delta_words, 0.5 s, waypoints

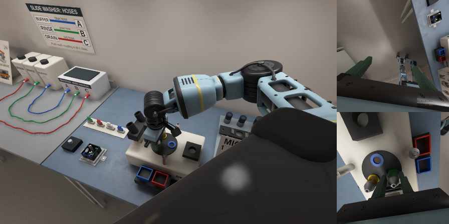R -43 530 364, 0 100 0, -37 0 -93, 34. L -445 247 14, 0 100 0, 85 -1 53, 110. Base. Head -32 44. Camera 653, 0 69 72, 100 0 0

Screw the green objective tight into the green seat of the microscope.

R left 1 cw 18 close 18 L right 0 B500500500 E499500
